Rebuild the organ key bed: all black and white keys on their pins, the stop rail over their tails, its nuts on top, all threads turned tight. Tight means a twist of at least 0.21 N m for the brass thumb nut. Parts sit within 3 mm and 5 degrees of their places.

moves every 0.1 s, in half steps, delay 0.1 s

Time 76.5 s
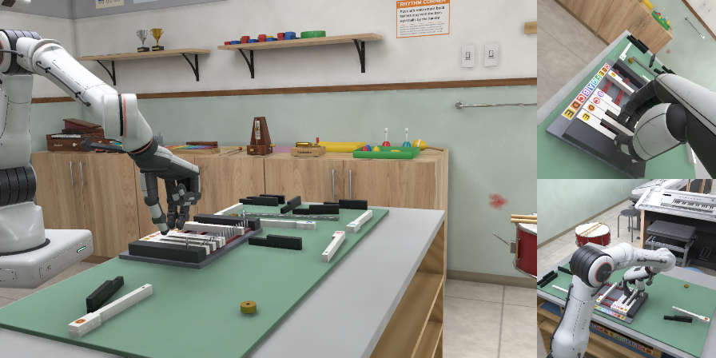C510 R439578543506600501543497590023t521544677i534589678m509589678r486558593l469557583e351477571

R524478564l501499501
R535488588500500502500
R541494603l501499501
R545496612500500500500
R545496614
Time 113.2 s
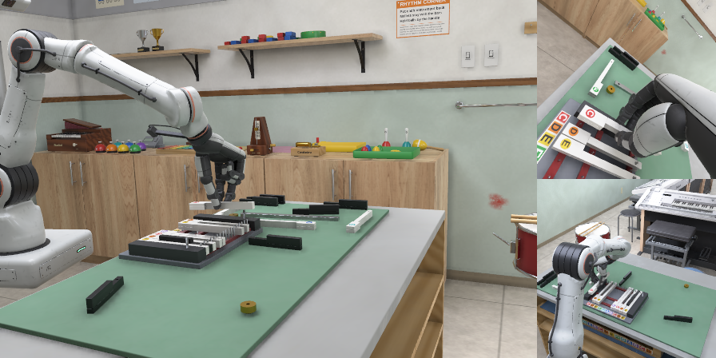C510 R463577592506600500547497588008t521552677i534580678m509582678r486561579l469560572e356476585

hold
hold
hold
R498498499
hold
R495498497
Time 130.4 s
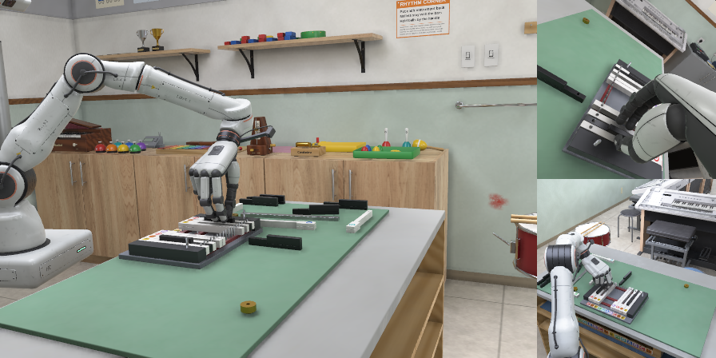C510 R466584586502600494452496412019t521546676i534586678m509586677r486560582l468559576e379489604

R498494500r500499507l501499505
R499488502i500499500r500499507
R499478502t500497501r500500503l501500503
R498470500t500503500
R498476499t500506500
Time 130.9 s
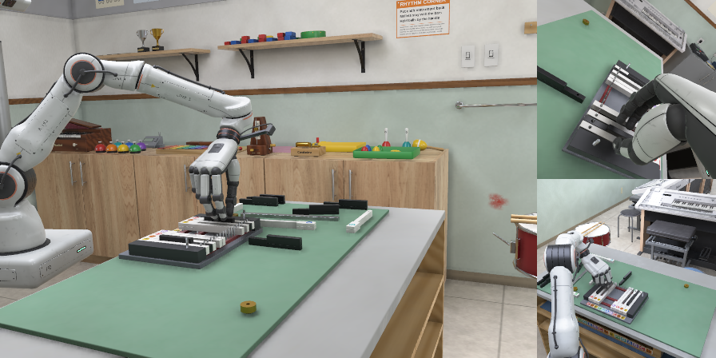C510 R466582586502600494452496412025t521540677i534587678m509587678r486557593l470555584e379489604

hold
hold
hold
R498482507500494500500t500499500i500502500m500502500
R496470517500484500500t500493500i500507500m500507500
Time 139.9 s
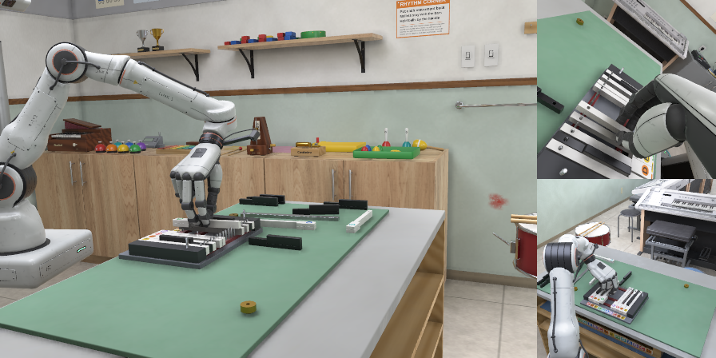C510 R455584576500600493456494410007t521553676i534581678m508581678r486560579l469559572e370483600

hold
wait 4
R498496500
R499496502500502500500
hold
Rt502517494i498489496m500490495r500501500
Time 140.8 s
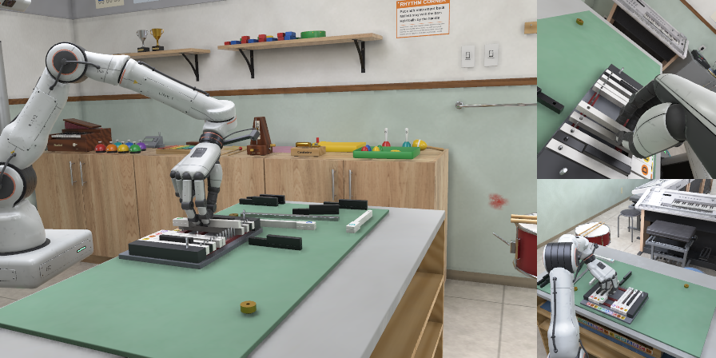C510 R455584576499600494456494410007t521553676i534581678m508581678r486560579l469559572e370483600

hold
hold
Rt501509497i499495498m500495498
Rt500501500i500501500m499500500r500499500
Rt500499500m499501500
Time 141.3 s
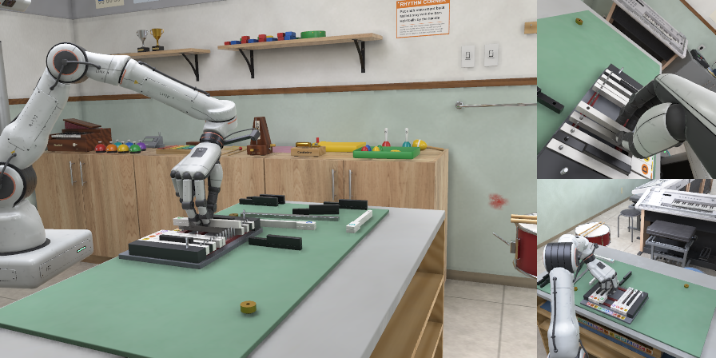C510 R455584576499600494456494411007t521552676i534581678m509581677r486561580l469559572e371483600

Rt500499500i500502500m499502500
Rt500499500i500502500m500502500
Rt500498500i500503500m500503500
Ri500503500
Rt500497500r500499502l501498503
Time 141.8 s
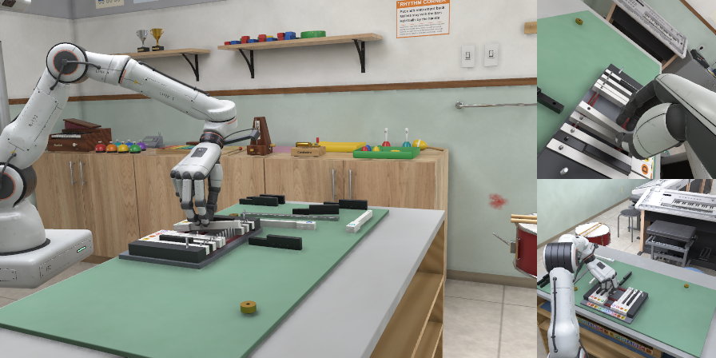C510 R455584576499600494456494411013t521550676i534584678m508584678r486560580l469559572e371483600

Rm501501500r500498509l501497508
Rl500499506
R497494497t501499500r500499505l500499504
R497490497r500500503l500500502
R497482497r500500503l501500502
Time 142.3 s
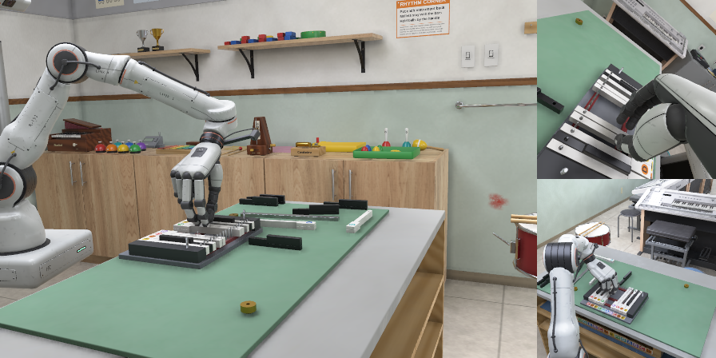C510 R455584576499600494456494411018t521547676i534586678m509586678r486558588l469557579e370483600

R498472499l501500502
R498472499r499500503l501500502
R498484499r499500503l500500502
Rl500500503
hold
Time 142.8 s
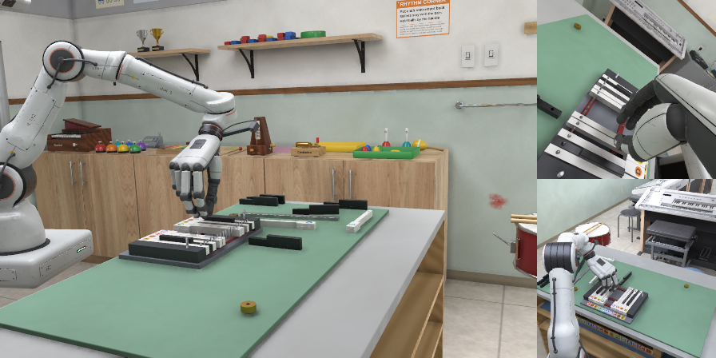C510 R455578576499600494456494411018t522547676i534586678m509586678r486557592l470556582e369482600

Rl501499501
R500492500500496500500t500494500i500506500m500506500l501499501
R505480503500486500500t500491500i500509500m500509500
R512476507500472500500
R519480512502458500500
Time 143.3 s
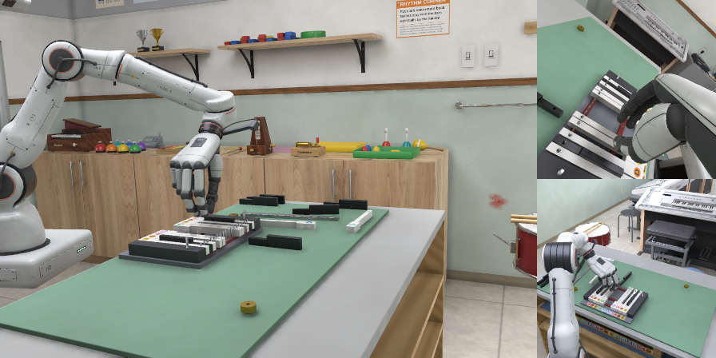C510 R456577576499600494460494409028t521542676i534591678m509591678r485557594l470555585e368481600

R528486513502446500500
R531490515502436500500
R533494516501432498500
R535494518501430498500
R535494518501430498500
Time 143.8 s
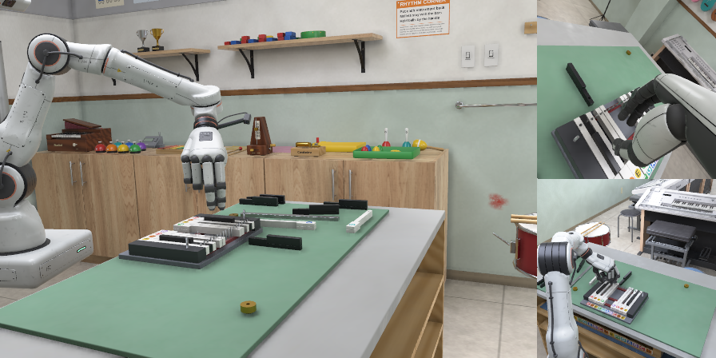C510 R464574580501600495511495401036t521538676i534595678m509595678r485557594l470555585e358476600

R535494516501430498500
R533496516501432498500
R535498516501432498500
R535498516501432498500
R533496514501434498500
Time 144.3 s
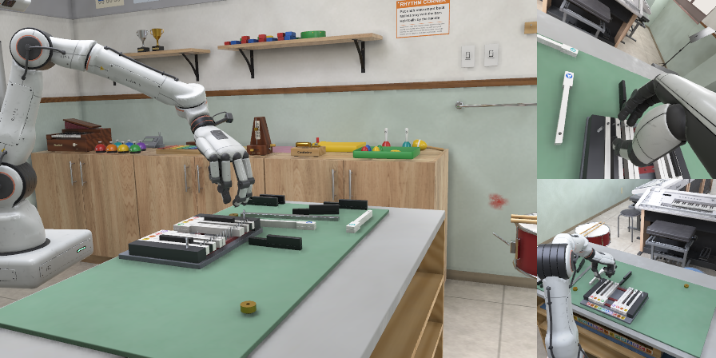C510 R474574585502600498569497428036t521538676i534595678m509595678r485557594l470555585e350473597

R530496513503440497500
R527496510503448497500
R523498509501456498500
R521496509501458498500
R521498509502460500500
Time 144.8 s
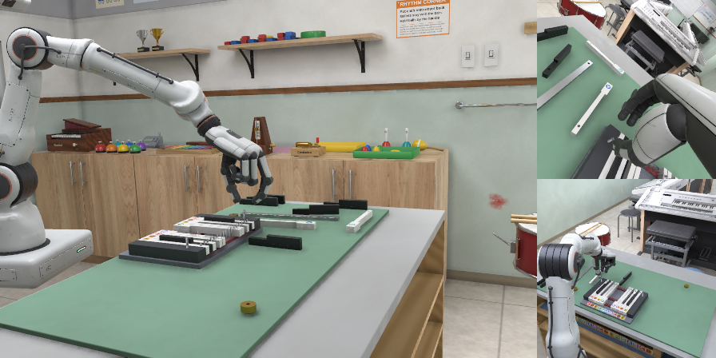C510 R482574590502600499596498473036t521538676i534595678m509595678r485557594l470555585e351473594

R522498507502460500500
R520498507502460500500
R520498507502460500500
R523500511502458500500
R525500510502454500500
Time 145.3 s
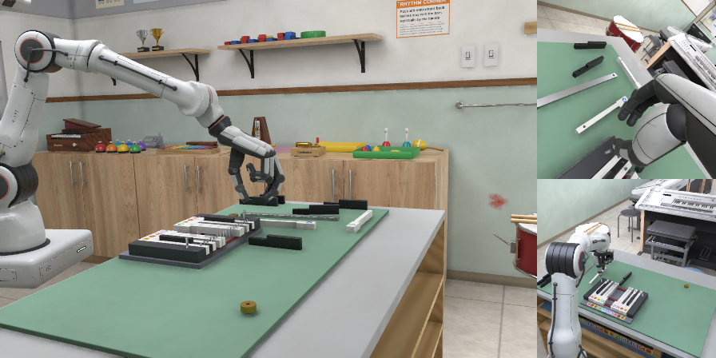C510 R488574592501600500599499511036t521538676i534595678m509595678r485557594l470555585e357476591

R526500512502450500500
R531500515502442500500
R535502518502434500500
R537502517502432501500
R535502516502434501500
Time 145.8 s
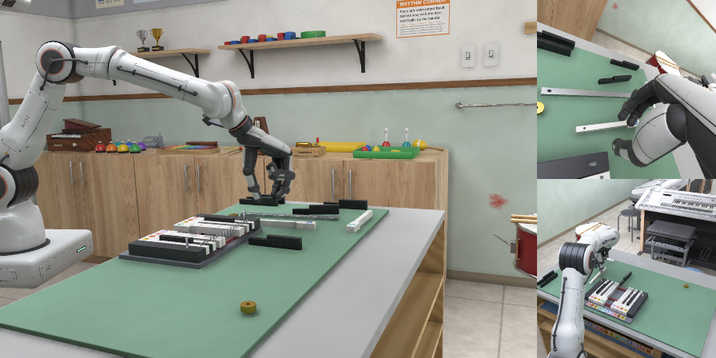C510 R496574596501600499581500559036t521538676i534595678m509595678r485557594l470555585e373484587

R531504515502438501500
R526508514502448501500
R519514512502460501500
R512516507502474500500
R505510503502488500500
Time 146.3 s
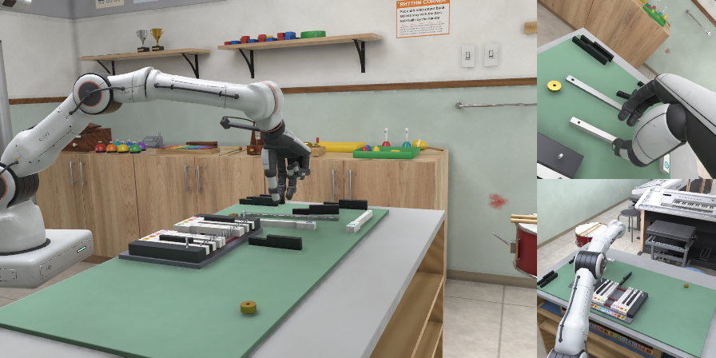C510 R505576600500600500540500592036t521538676i534595678m509595678r485557594l470555585e394505583

hold
hold
hold
R498520499t500505500i500496500m500496500
R495544497m500495500
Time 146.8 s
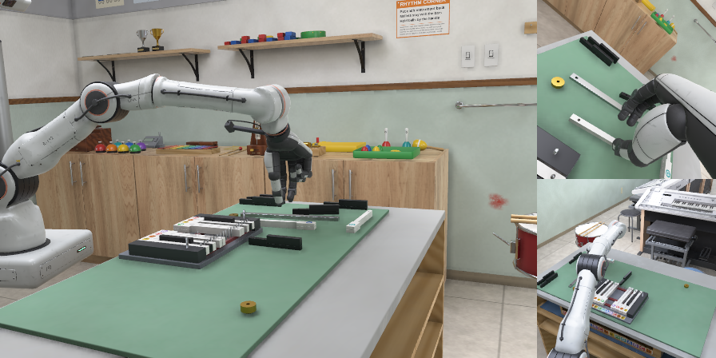C510 R506578601501600500535499594036t521538676i534595678m509595678r485557594l470555585e396508583

R495560497499500502500t500505500i500496500
R498558499t500504500i500496500m500495500
R498546500t500503500i500496500m500495500
R498526499t500503500i500496500m500495500
R498510499t500503500i500496500m500495500
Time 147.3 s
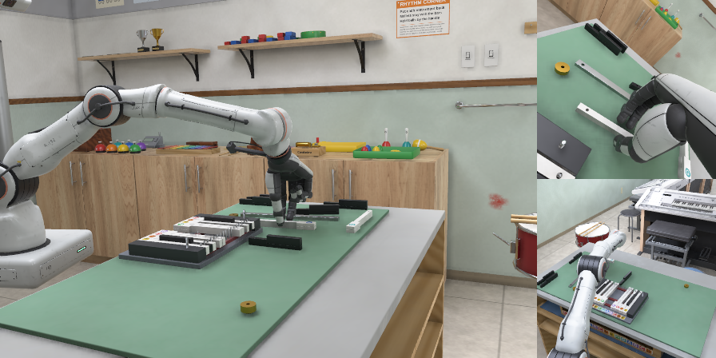C510 R505592601499600500535501594021t522545676i534588678m509587678r485557594l470555585e398511583

Rt500504500i500496500m500495500
Ri500495500m500495500
Rt499504500i500495500m500495500
Rt499504500i500495500m500495500
Rt500499500i500495500m500500499
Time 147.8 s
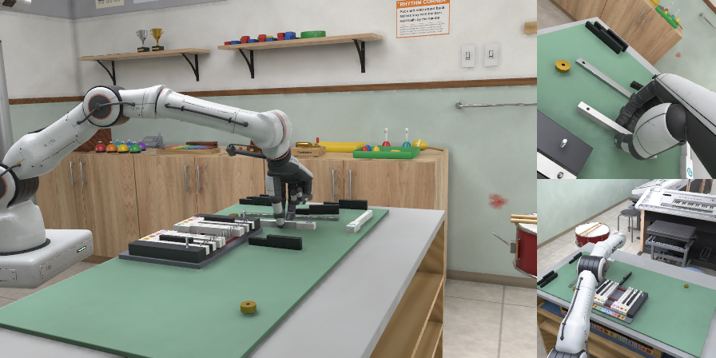C510 R505593601499600500535501594011t522549677i534581678m509581678r485557594l470555585e398511583

R498498499t500501500i500499500m500498499
Rt501509498i499497499m499495498r500500498l500501499
Rt501517495i498495497m499492497r500500496l501500496
Rt502522493i498492497m499490496l501501496
Ri498491497r500500496l501501496
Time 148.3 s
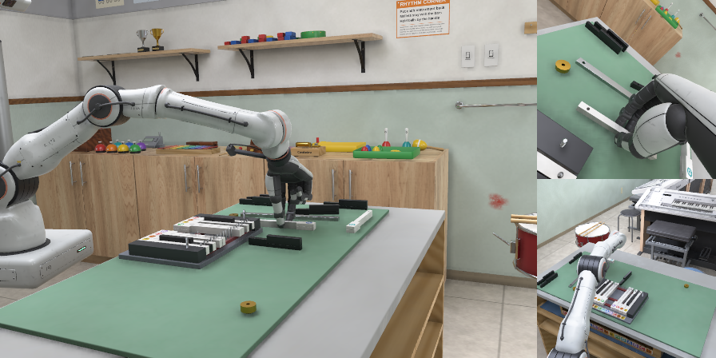C510 R505593600499600500535501594008t522551677i533580678m509579678r486557591l470556582e398511583

Rm499489495r500500496l501501496
R498496499r500501496
R498482499r500501496l500501497
R498464499501504498500r500501496l500501497
R490444494501516498500
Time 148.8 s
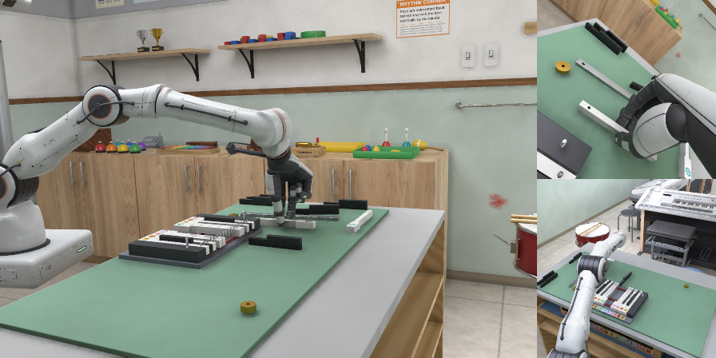C510 R505591600499600500535500594007t522551677i533580678m508579678r486558585l470557577e398510582

R480436486500530500500t501520493r500501496l500501497
R470446481500544500500
R463464476502556500500
R456476474502564500500r500502498l500501498
R456482472500566500500
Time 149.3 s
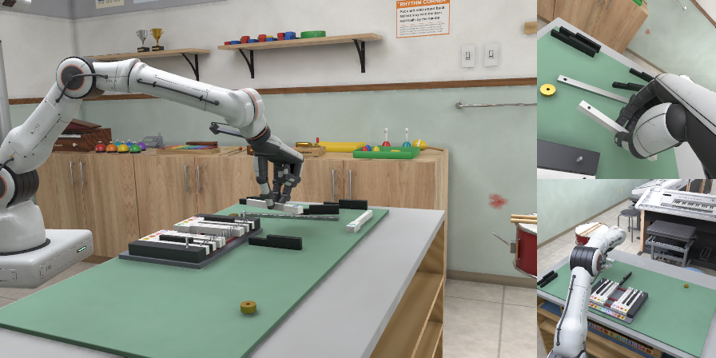C510 R499579596500600501568499573007t521551676i533580678m508579678r486559581l469559573e383493584

R456488474500566500500
R458490473500566500500
R461492477498558500500
R466494480498550500500
R470496481498546500500
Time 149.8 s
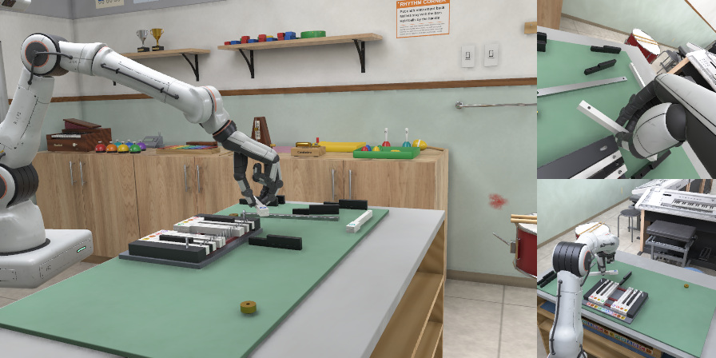C510 R488576589500600503597499523007t522551676i533580678m508579678r486561580l469559572e362478588

R473496482498544500500
R473496484498542500500
R473496484496540501500
R473498482496540501500
R473498484498542500500
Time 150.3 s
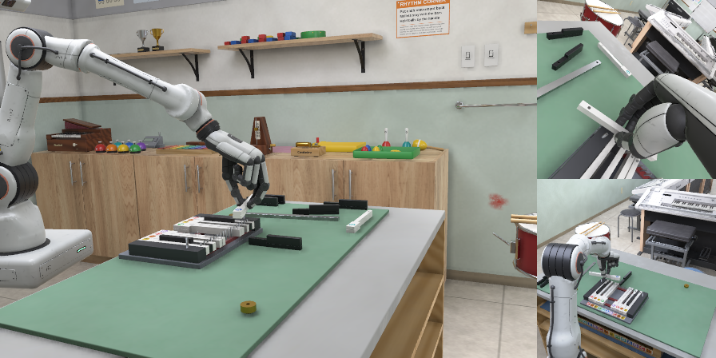C510 R481576584501600502598499482007t521551676i533580678m508579678r486561580l469559572e351474591

R473498482498542500500
R471496483498544500500t500519493r499501499
R465498478499554502500
R463498474498564500500
R460500471496566501500
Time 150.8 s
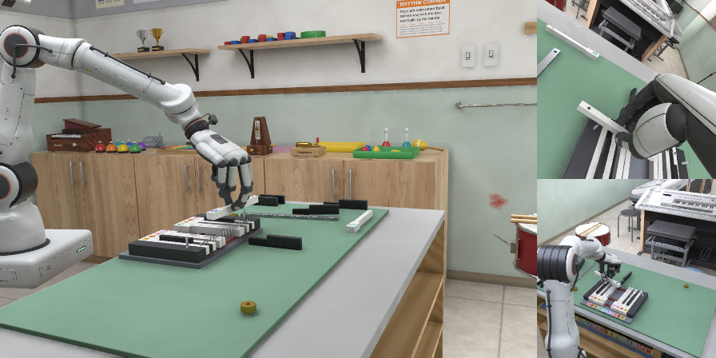C510 R473575579503600502580499440007t521551676i533579678m508579678r486561579l469560572e346472594

R458500472497568503500
R458500472499570502500
R458502473499568502500
R458502472499568502500
R458502472499570502500
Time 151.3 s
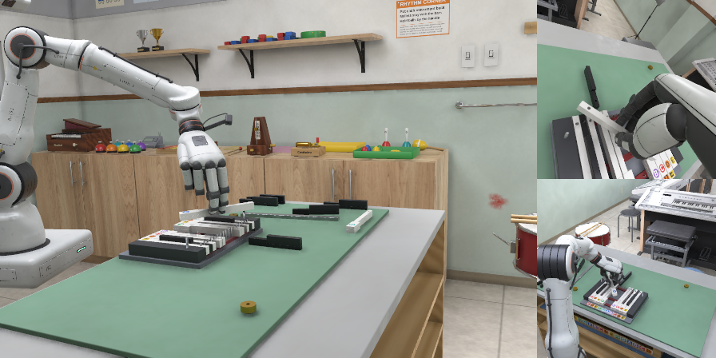C510 R461576572505600500528499404007t521551676i533579678m508579678r485561579l468560572e348473595

R458506472499570504500
R458508473499566504500
R465508476499558502500
R473510482499546502500
R481516488499532504500
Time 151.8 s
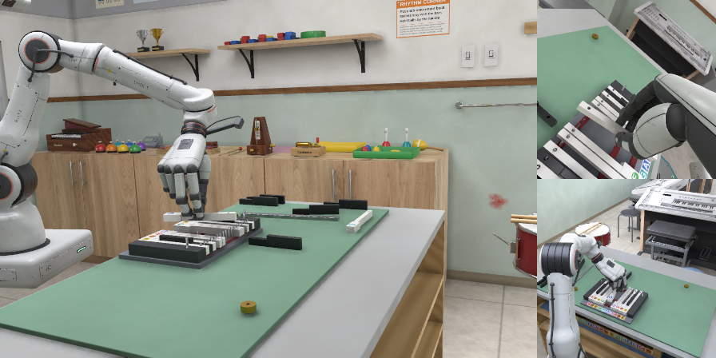C510 R451577565504600497470498405007t521551676i533579678m508579678r485561579l468560572e356476595

R488518493499518504500
R495512495
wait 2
R498498500
hold
R499498502498500500500
